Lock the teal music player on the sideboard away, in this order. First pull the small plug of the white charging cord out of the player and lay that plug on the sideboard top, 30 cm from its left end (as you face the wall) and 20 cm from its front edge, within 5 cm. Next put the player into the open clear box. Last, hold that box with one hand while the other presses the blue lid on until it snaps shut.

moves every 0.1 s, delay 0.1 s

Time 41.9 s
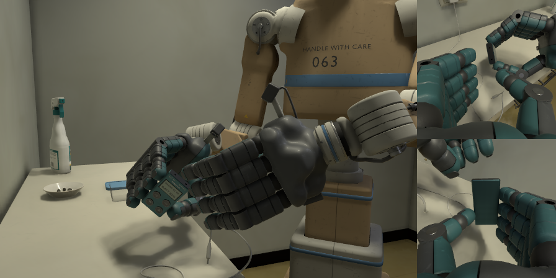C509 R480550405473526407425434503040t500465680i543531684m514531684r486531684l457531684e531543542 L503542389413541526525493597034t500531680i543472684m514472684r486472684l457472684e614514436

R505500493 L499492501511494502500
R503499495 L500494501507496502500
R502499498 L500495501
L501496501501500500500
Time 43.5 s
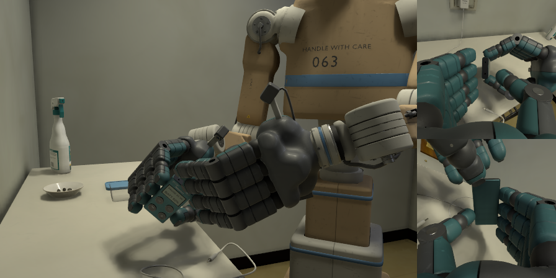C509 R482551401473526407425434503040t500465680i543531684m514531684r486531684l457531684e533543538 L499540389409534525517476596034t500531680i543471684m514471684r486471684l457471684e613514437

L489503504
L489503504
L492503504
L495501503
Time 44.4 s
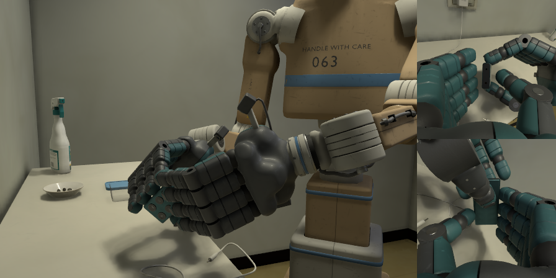C509 R482551401473526407425434503040t500465680i543531684m514531684r486531684l457531684e533543538 L492543391409534524516476596034t500531680i543471684m514471684r486471684l457471684e608509436

Lt500495500
Lt500495500i500506500m500506500r500506500l500506500
Lt500495500i500506500m500506500r500506500l500506500
Lt500495500i500506500m500506500r500506500l500506500
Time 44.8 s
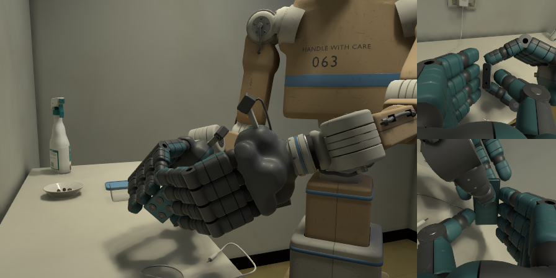C509 R482551401473526407425434503040t500465680i543531684m514531684r486531684l457531684e533543538 L492543391409534524516476596023t500527680i543477684m514477684r486477684l457477684e608509436

Lt500495500i500506500m500506500r500506500l500506500
Lt500495500i500506500m500506500r500506500l500506500
Lt500495500i500506500m500506500r500506500l500506500
Lt500499500i500506500m500501500r500501500l500506500
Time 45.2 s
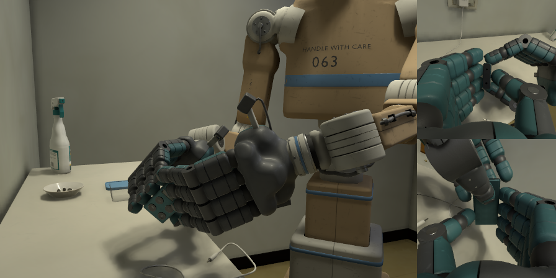C509 R482551401473526407425434503040t500465680i543531684m514531684r486531684l457531684e533543538 L492543390409535524516476596012t500522680i543484684m514484684r486484684l457484684e608509436

Li500507499l500507499
Lt500496499i500503499m500503499r500503499l500503499
Lt500491497i500505498m500504498r500504498l500505498
Lt500486494i500506497m500506497r500506497l500506497
Lt500486494i500507497l500507497
hold
Lt500487495m500506498r500506498
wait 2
Rt500507498i500496499m500496499r500496499l500497499
Rt500501500i500501500m500501500r500501500l500501500
Rt500499500
Rt500499500i500502500m500502500r500502500l500502500
Rt500498500i500502500m500502500r500502500l500502500
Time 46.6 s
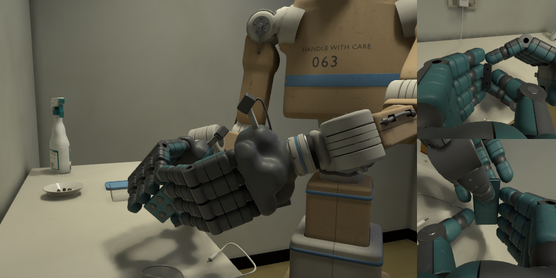C509 R482551401473526407425434503043t500464680i543533684m514533684r486533684l457533684e533543538 L492543390409535524516476596008t500521680i543487684m514487684r486487684l457487684e608509436

Rt500497500i500503500m500503500r500503500l500503500
Rt500490500i500509500m500509500r500510500l500509500
Rt500489500i500508500m500508500r500508500l500508500
Rt500493501
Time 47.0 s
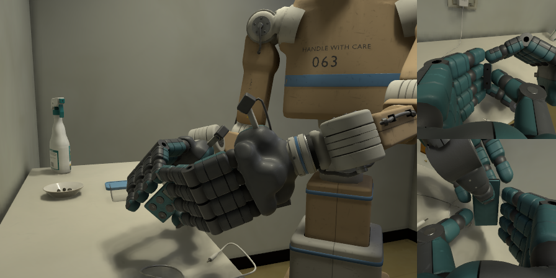C509 R482551401473526407425434503054t500459680i543539684m514539684r486539684l457539684e533543538 L492543391409535524516476596008t500521680i543487684m514487684r486487684l457487684e608509436

hold
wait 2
R502498502t500501500
R502497505
R503496509
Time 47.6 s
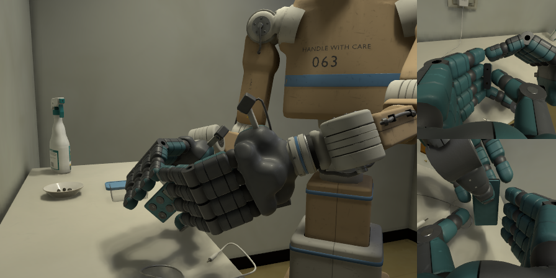C509 R482551401473526407425434503063t500454681i543542684m514542684r486542684l457542684e533543538 L492543391409535524516476596008t500521680i543487684m514487684r486487684l457487684e608509436

R504496513500500499500
R505496514501500498500t500506500i500494500m500494500r500494500l500494500 L503497501499500501500
R506496512502500496500t500511500i500489500m500489500r500489500l500489500 L504498499497500501500
R506497506504501494500t500504500i500498500m500498500r500498500l500498500 L506499495494501501500
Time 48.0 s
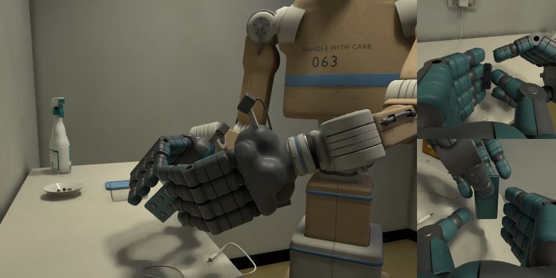C509 R483550406473528408424435503061t500455681i543541684m514541684r486541684l457541684e534543542 L492543390409534524516476596008t500521680i543487684m514487684r486487684l457487684e608509436

R506500498507501490500i500499500m500499500r500499500l500499500 L508500491490501501500
R506501492508502488500t500505500i500496500m500496500r500496500l500496500 L510501488487502502500
R506501489509502487500t500506498i500496499m500496499r500496499l500496499 L511501486484502502500
R507502489509502486500t500510498i500495499m500495499r500495499l500495499 L512501485483502503500
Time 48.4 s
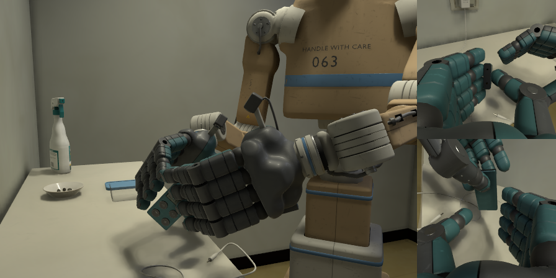C509 R485551406476539411416446499050t500460681i543536684m514536684r486536684l457536684e533543539 L494544386409536521518490598008t500521680i543487684m514487684r486487684l457487684e609509435

R507501490510503486500t500504500i500496500m500496500r500496500l500496500 L512501485483503503500
R508502492510505487500t500504500i500496500m500496500r500496500l500496500 L512502485483503502500
R509502492510505488500t500503501i500496501m500496501r500496501l500496501 L512501484482502502500
R510503493511506488500t500504500i500496500m500496500r500496500l500496500 L512501486482502502500
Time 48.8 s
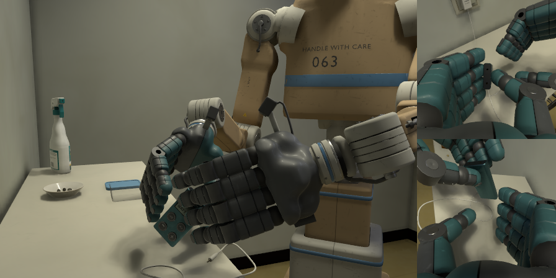C509 R487553402482556419406465497038t500467680i543530683m514530683r486530683l457530683e528541529 L499546379408537515522517596008t500521680i543487684m514487684r486487684l457487684e612509433

R510502494511506488500i500496500m500496500r500496500l500496500 L511501487483502502500
R510502495511507488500t500504499i500498499m500498499r500498499l500498499 L509502489483502503500
R510502496511508489500t500510497i500496499m500496499r500496499l500496499 L507502493483502503500
R511501498511508490500t500500501i500500501m500500501r500500501l500500501 L506502496483502502500
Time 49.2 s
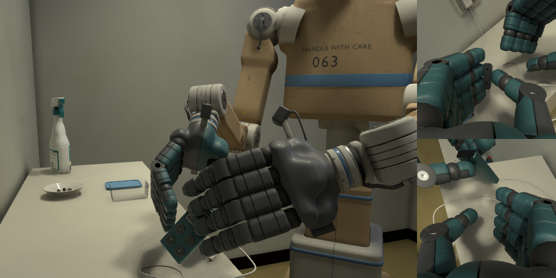C509 R491555399486571431401483503031t500470680i543526683m514526683r486526683l457526683e527538517 L503547372408537508525542587008t500521680i543487684m514487684r486487684l457487684e615511432

R511502500512508491500t500504499i500498500m500498500r500498500l500498500 L505501497483502502500
R511502500512509492500t500498502i500501501m500501501r500501501l500501501 L505502498483502502500
R511502500512510492500 L504502498483503503500
R511502502511511492500t500498501 L504503498482503503500
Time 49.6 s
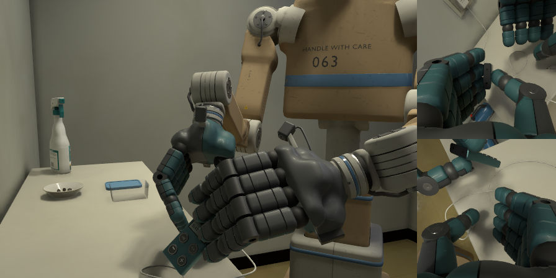C509 R496557399489584446401496514026t500473679i543525683m514525683r486525683l457525683e527535507 L504549369407536501526564572008t500521680i543487684m514487684r486487684l457487684e617514434

R511502503511511493500 L505503497482502502500
R511502504511510495500 L505502498483502502500
R511501505511511496500 L505502497483502503500
R511502505511511496500 L505503498484502502500
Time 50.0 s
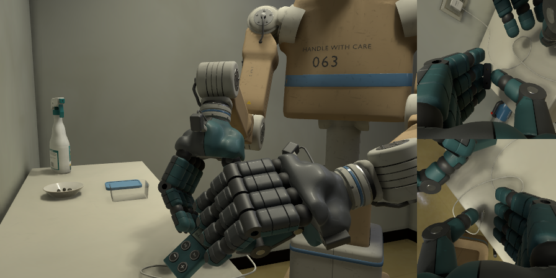C509 R500559400491592463405503531028t500472680i543525684m514525684r486525684l457525684e528531498 L505551367405532496526582551008t500521680i543487684m514487684r486487684l457487684e618516436

R511502505511511496500 L505502498485502502500
R510502506510510497500 L503500499488502502500
R509502506509509497500 L503500500492501501500
R507501505507508498500
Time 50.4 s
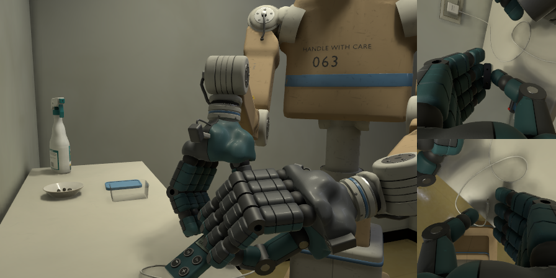C509 R504561402491598480412502547028t500472680i543525684m514525684r486526684l457525684e530527490 L506554365404528492525592531008t500521680i543487684m514487684r486487684l457487684e619517436

R504500503505505499500 L501497502499500500500
R503499502503503499500
hold
hold
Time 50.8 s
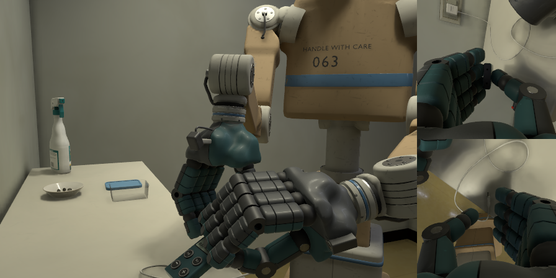C509 R506562404493599488416500554028t500472680i543525684m514525684r486525684l457525684e530524487 L506554365404528492524593528008t500521680i543487684m514487684r486487684l457487684e619517436

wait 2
R500498501 L502496503
hold
L502497503
hold
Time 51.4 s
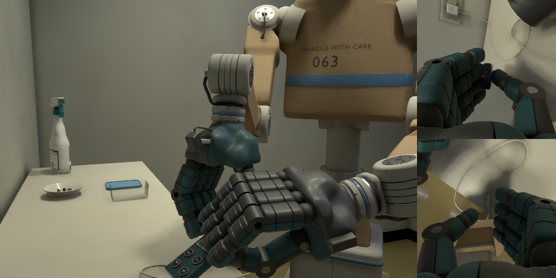C509 R506562404493599488416500555028t500472680i543525684m514525684r486525684l457525684e530524487 L507554365404528492524593528008t500521680i543487684m514487684r486487684l457487684e619517437

R501499501
hold
R500500501501499500500t500505500i500494500m500494500r500494500l500494500
R497502499503499499500
R494506497505498497500t500505500i500494500m500494500r500494500l500494500
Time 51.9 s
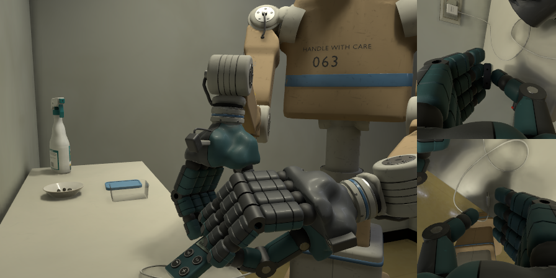C509 R505562404493599490416500554024t500473680i543523684m514523684r486523684l457523684e530524487 L507554365404528492524593528008t500521680i543487684m514487684r486487684l457487684e619517437

R492511496507497495500t500505500i500496500m500496500r500496500l500496500
R493512497506498495500t500505500i500494500m500494500r500494500l500494500
R495510499504499497500t500505500i500494500m500494500r500494500l500494500
R499508501502499499500t500505500i500494500m500494500r500494500l500494500
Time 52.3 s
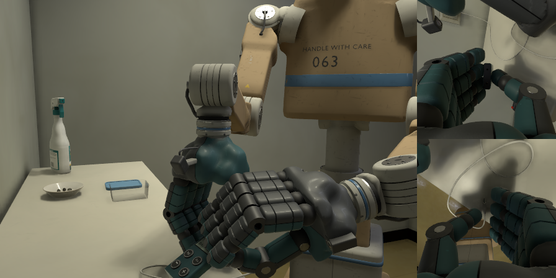C509 R502568402500600499414500551013t500478680i543517684m514517684r486517684l457517684e523518482 L506554365404528492525593528008t500521680i543487684m514487684r486487684l457487684e619517437

R501506501t500505500i500494500m500494500r500494500l500494500
R501505501t500505500i500494500m500494500r500494500l500494500
R501503501t500505500
R501501501t500505500
